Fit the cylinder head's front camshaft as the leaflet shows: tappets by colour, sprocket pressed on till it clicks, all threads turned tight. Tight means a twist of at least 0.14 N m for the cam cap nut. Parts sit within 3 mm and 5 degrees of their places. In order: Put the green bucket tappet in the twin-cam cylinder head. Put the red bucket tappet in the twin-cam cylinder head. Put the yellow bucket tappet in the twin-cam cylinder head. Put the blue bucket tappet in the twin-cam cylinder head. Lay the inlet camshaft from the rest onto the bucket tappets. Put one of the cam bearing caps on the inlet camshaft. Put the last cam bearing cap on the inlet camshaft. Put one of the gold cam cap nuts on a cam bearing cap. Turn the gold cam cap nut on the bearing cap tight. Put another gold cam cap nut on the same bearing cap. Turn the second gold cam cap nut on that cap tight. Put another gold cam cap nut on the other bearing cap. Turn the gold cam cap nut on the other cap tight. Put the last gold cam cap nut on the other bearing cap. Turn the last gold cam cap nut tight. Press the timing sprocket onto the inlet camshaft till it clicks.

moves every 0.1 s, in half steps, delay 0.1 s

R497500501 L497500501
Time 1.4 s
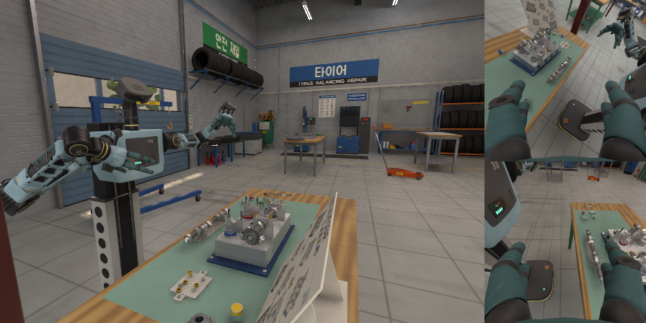C510 R406538464540548578590495457112t519434631i519566631m481566631r481434631e322555432 L475512585490558419404472492112t519566631i519434631m481434631r481566631e431531656

L499500497499498502500
L505502489496492516500
L513508475489482537500
L526516457482468564500
L543528442474454595500e507518494
L561540430470442626500e507522494
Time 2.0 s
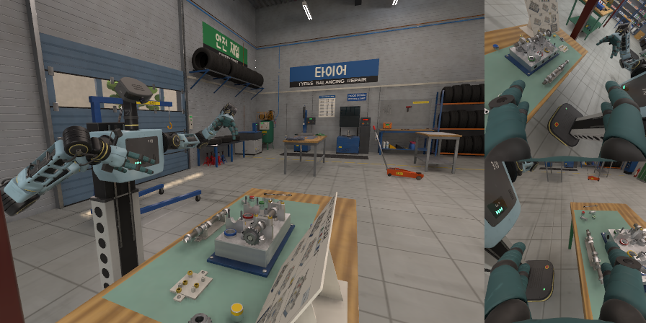C510 R406538464540548578590495457112t519434631i519566631m481566631r481434631e322555433 L477513581487552416412456486112t519566631i519434631m481434631r481566631e431531656

L580556427467432653500e508530492
L595576431466424676500e508528492
L609598441467422692500e502530494
L615624457465420700500e500530496
L612646475467422696500
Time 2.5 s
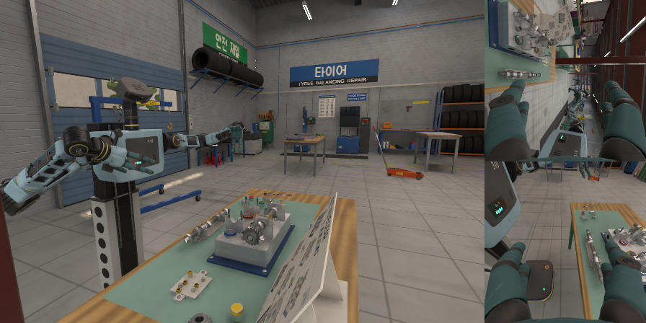C510 R406538464540548578590495457112t519434631i519566631m481566631r481434631e322555433 L493524567493519402506402481112t519566631i519434631m481434631r481566631e432535655

L603662492468426684500
L585664505472432664500
L564652513474440636500
L541624517481452605500
L522584515488466566500
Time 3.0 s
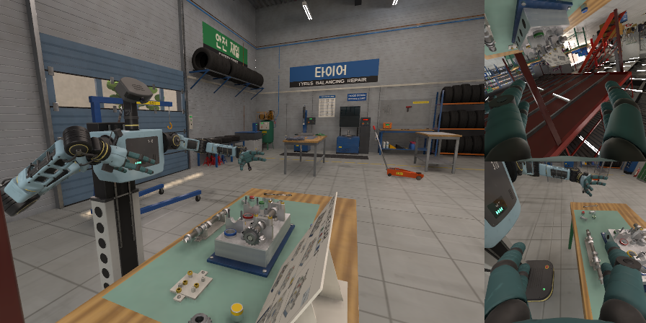C510 R406538464540548578590495457112t519434631i519566631m481566631r481434631e322555433 L514554564528509404594478526112t519566631i519434631m481434631r481566631e432541654

L509544510494482534500
L502518505
L499504502500498504500
hold
hold
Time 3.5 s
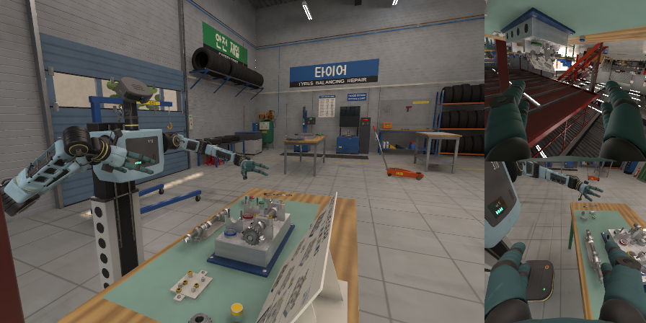C510 R406538464540548578590495457112t519434631i519566631m481566631r481434631e322555433 L518566566538514409591508540112t519566631i519434631m481434631r481566631e432542654

hold
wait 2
L496498500
L496496500
hold
hold
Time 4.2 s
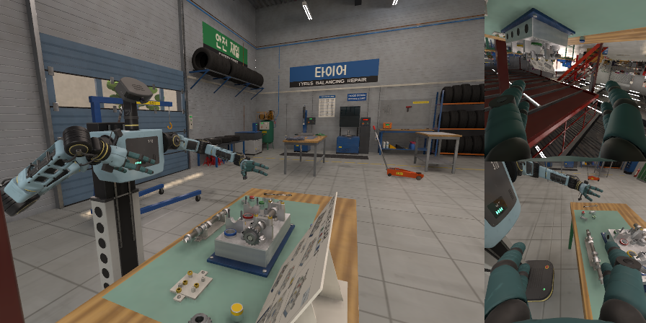C510 R406538464540548578590495457112t519434631i519566631m481566631r481434631e322555433 L518565566538514409591508540112t519566631i519434631m481434631r481566631e432541654

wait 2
L503496499496496505500
L512490496488486514500
L528480494474474532500
L546472493455460553500
L562466495435446575500
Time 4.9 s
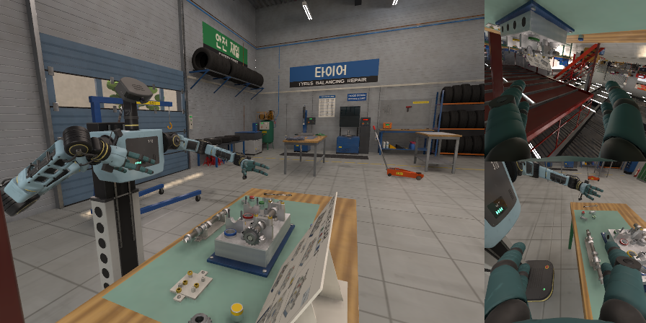C510 R406538464540548578590495457112t519434631i519566631m481566631r481434631e322555433 L520564566543512410588517544112t519566631i519434631m481434631r481566631e432542654

L572468499415436595500
L571476506398430612500
L565492510381426626500e509562467
L550508510367426634500e512564461
L530526506360424635500e514562456
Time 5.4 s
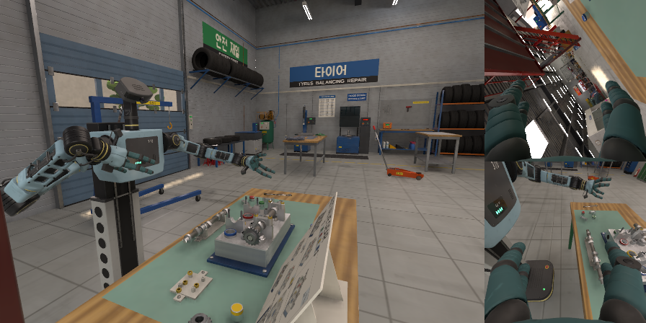C510 R406538464540548578590495457112t519434631i519566631m481566631r481434631e322555433 L534558566573504432531587539112t519566631i519434631m481434631r481566631e433550650

L509540499361424633500e515556454
L487550490368424627500e518552451
L466554482380428619500e517544453
L452552476396434606500e516538455
L446544473414442592500e514530460
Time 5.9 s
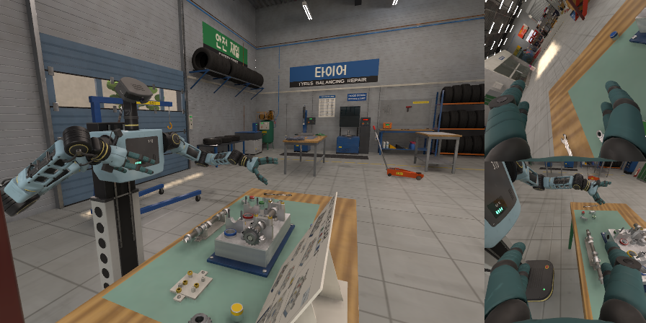C510 R406538464540548578590495457112t519434631i519566631m481566631r481434631e322555433 L537567566586533461450566444112t519566631i519434631m481434631r481566631e436561641

L445536475432450576500e513524464
L454526481452462558500e511516472
L469516487471476538500e508510482
L483508493485488520500
L492502499
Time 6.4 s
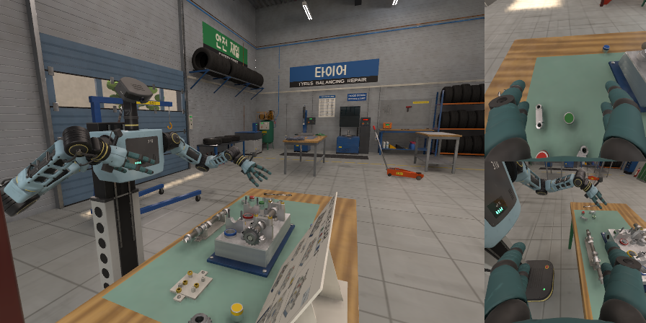C510 R406538464540548578590495457112t519434631i519566631m481566631r481434631e322555433 L527575562574559467457504410112t519566631i519434631m481434631r481566631e438566635

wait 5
L499500502
hold
hold
L499504502t500488500i500512500m500512500r500488500
L499510502
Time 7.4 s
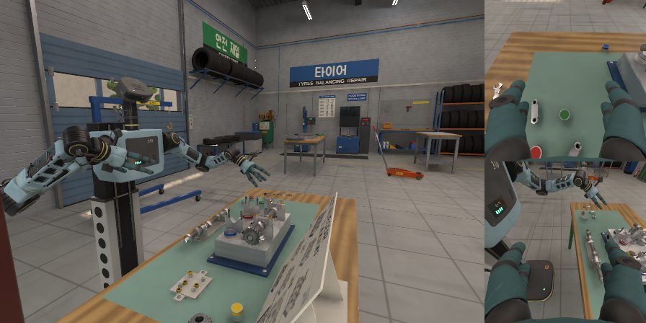C510 R406538464540548578590495457112t519434631i519566631m481566631r481434631e322555433 L526575561572560467458500409112t519566631i519434631m481434631r481566631e439566635

L499518502t500489500i500511500m500511500r500489500
L497524501t500489499i500510499m500510499r500490499
L497528501t500489500i500511500m500511500r500489500
L497532501t500489500i500511500m500511500r500489500
L499536502t500488500i500512500m500512500r500488500
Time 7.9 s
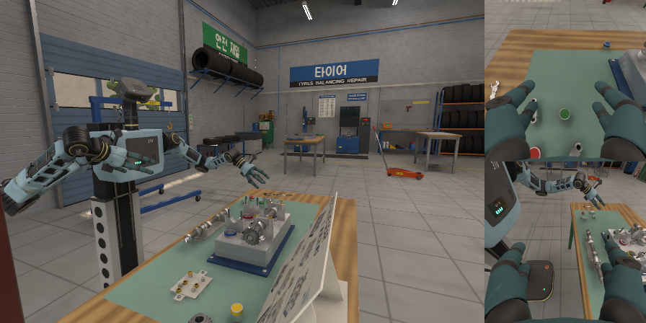C510 R406538464540548578590495457112t519434631i519566631m481566631r481434631e322555433 L526579561572560467458500409082t519548631i519450631m481450631r481550631e437567635

L499538502t500488500i500511500m500511500r500489500
L499536502t500490500i500511500m500511500r500489500
L497534501t500495500i500505500m500505500r500495500
L496528500t500498500i500505500m500505500r500495500
L497522501t500496499i500505499m500505499r500495499
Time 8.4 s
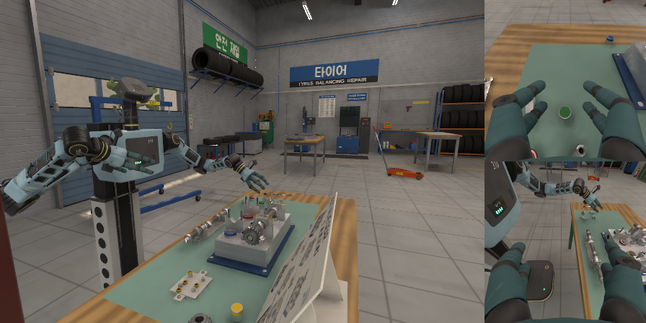C510 R406538464540548578590495457112t519434631i519566631m481566631r481434631e322555433 L527587561572560466458500409052t519533631i519465631m481465631r481535631e435570634

L497516501t500488498i500517497m500517497r500483497
L499512502t500496499i500506499m500506499r500494499
L499508502t500503500i500498500m500498500r500502500
Lt500507501i500493501m500493501r500507501
hold
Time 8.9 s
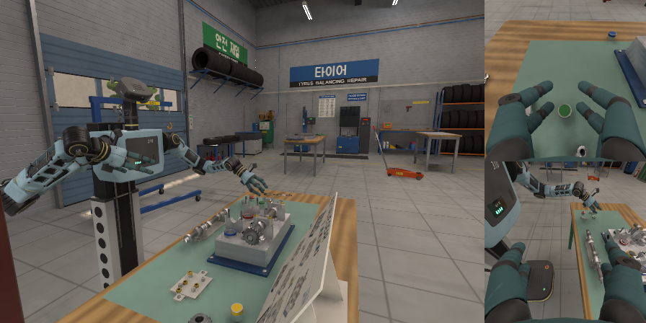C510 R406538464540548578590495457112t519434631i519566631m481566631r481434631e322555433 L526590561572560467458500409037t519527630i519474630m481474630r481526630e434571634

hold
hold
L500520500e501502498
L503542499501500498500e496510494
L505556498e493514491
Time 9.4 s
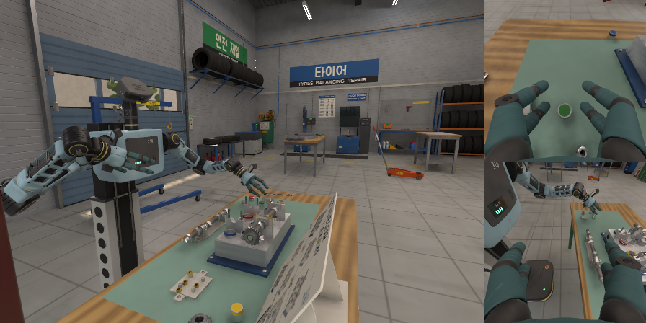C510 R406538464540548578590495457112t519434631i519566631m481566631r481434631e322555433 L527592561572560467458500409047t519532631i519468631m481468631r481532631e434571634

L503554499
L500548500
L497540501
L499526502
hold
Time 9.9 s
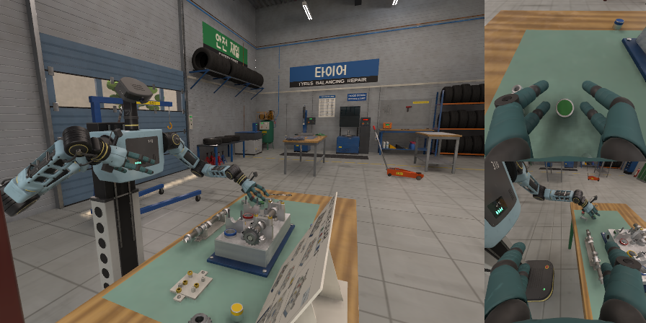C510 R406538464540548578590495457112t519434631i519566631m481566631r481434631e322555433 L527603561573560467458500409047t519532631i519468631m481468631r481532631e432574632

hold
L497500501
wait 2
Lt500520500i500482500m500513500r500486500
Lt500524501i500485501
Lt500522501m500512500r500488500
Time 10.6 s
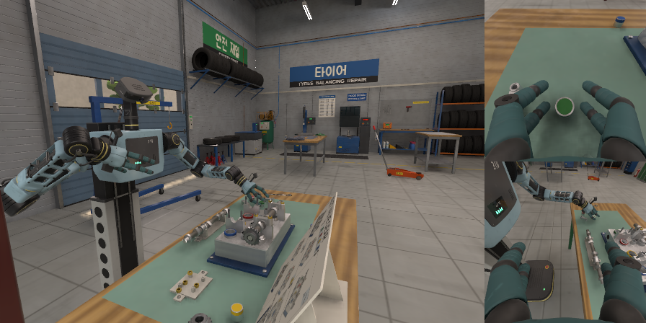C510 R406538464540548578590495457112t519434631i519566631m481566631r481434631e322555433 L527604561573560467458500409053t519535631i519466631m481470631r481530631e432574632

Lt500517500i500491501
Lt500513499i500492501m500506500r500495500
Li500492501m500509499r500492499
Li500492500m500512498r500490498
Li500492500m500514497r500487498
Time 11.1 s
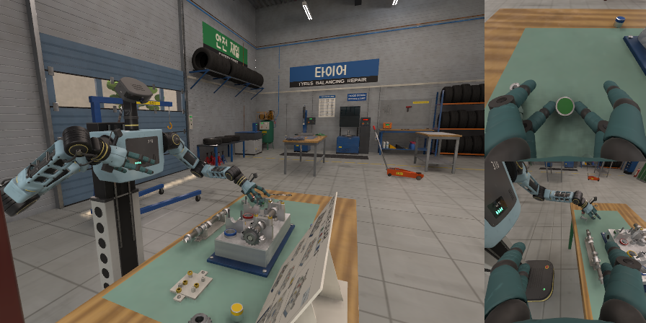C510 R406538464540548578590495457112t519434631i519566631m481566631r481434631e322555433 L527604561573560467458500409101t519565631i519448633m481479632r481521632e432574632

Li500492499m500516495r500485496
Li500492499m500517494r500483495
hold
hold
L500474500
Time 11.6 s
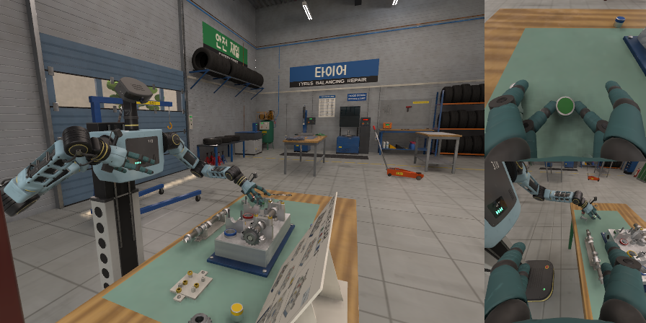C510 R406538464540548578590495457112t519434631i519566631m481566631r481434631e322555433 L527603561573560467458500409112t519566631i519437632m481480632r481521633e432574632

L496450498
L479426483500508500500
R497498501 L456422465499520502500e517474518
L426430439501534503500e513472521
L402444418503544503500e513476516
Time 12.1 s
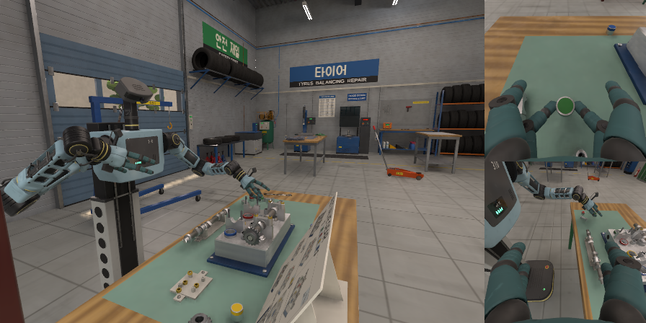C510 R406538464540548578590495457112t519434631i519566631m481566631r481434631e322555433 L525594558571560464455500411112t519566631i519436631m481480632r481521633e433572634

L388454404503550503500e513482505
L382458397503554503500
L382460397502556505500
L380458397503556503500
L380460397503556503500
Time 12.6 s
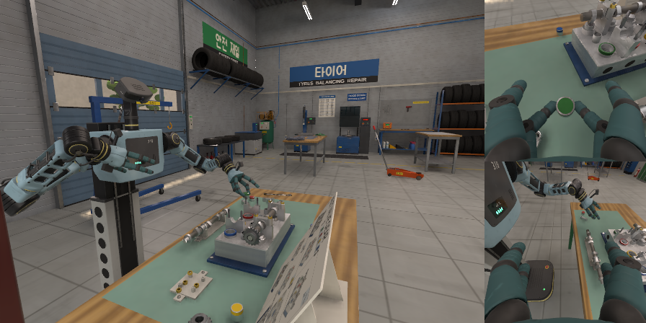C510 R406538464540548578590495457112t519434631i519566631m481566631r481434631e322555433 L503584540555562445428501430112t519566631i519436632m481480632r481521633e436569635

L380458397503556503500
L380458397503556503500
L380458397503556503500
L380458397504556502500
L380460397506556502500
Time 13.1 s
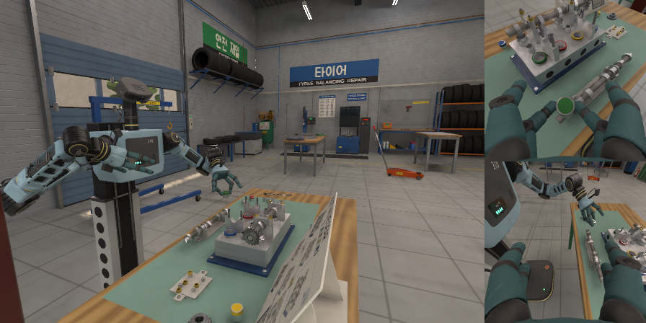C510 R406538464540548578590495457112t519434631i519566631m481566631r481434631e322555433 L479576518530565430408501462112t519566631i519436632m481480632r481521633e442570624

L385460401506554502500e541494400
L393462408504550502500
L416468426502540501500
L435478447502530501500
L463486470
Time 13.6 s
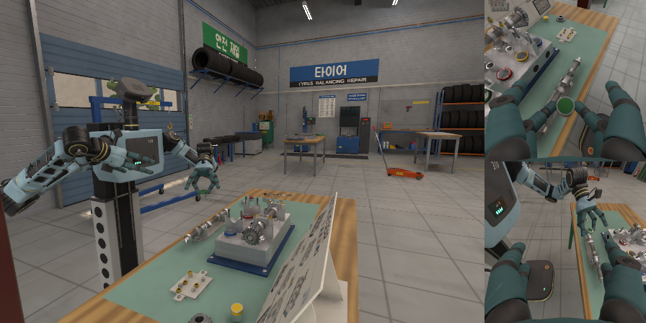C510 R406538464540548578590495457112t519434631i519566631m481566631r481434631e322555433 L456569498503568427400501496112t519566631i519436632m481480632r481521633e450570605

L481492488
hold
hold
hold
hold
B506504500
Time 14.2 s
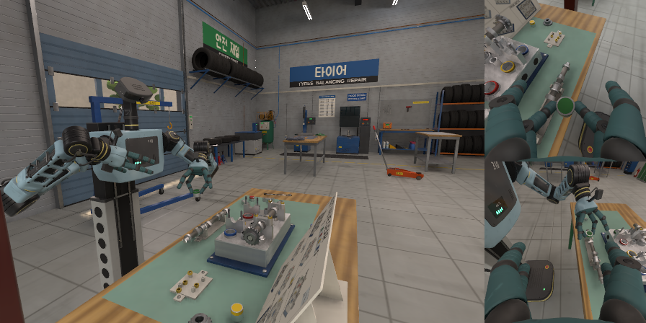C510 R406538464540548578590495457112t519434631i519566631m481566631r481434631e322555433 L452567494498568427400501504112t519566631i519436632m481480632r481521633e451569600

B515510500
B527518500
B537525500
B546531501
B551535501
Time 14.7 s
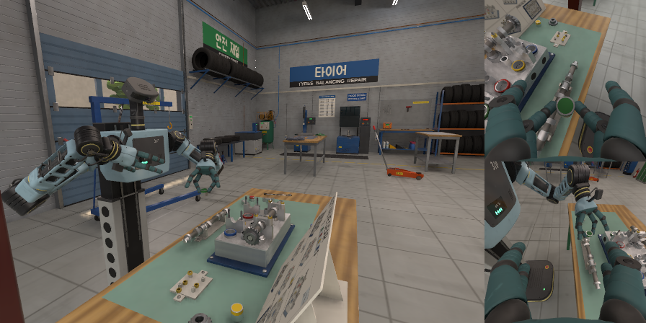C510 R416538466540548578590495457112t519434631i519566631m481566631r481434631e333555434 L462567496498568427400501504112t519566631i519436632m481480632r481521633e462569602

B554537501
B554537500
B553535500
B549532500
B542528500
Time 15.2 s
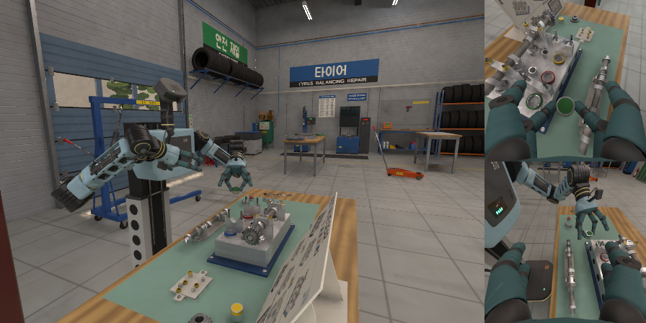C510 R450538471540548578590495457112t519434631i519566631m481566631r481434631e366555440 L496567502498568427400500503112t519566631i519436632m481480632r481521633e495569607

B533523500
B523516501
B511508501
L494498500
hold
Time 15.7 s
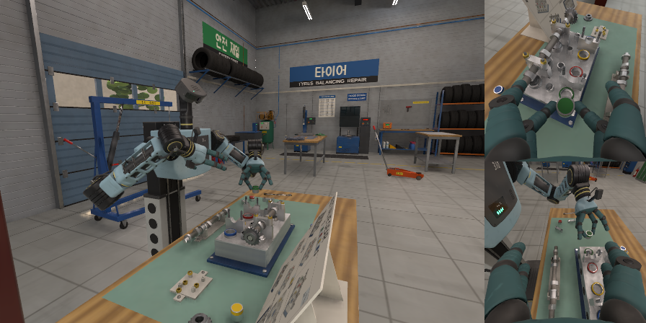C510 R469538475539548578590496457112t519434631i519566631m481566631r481434631e385555443 L515567505498568427400500503112t519566631i519436632m481480632r481521633e513569611

hold
hold
hold
hold
hold
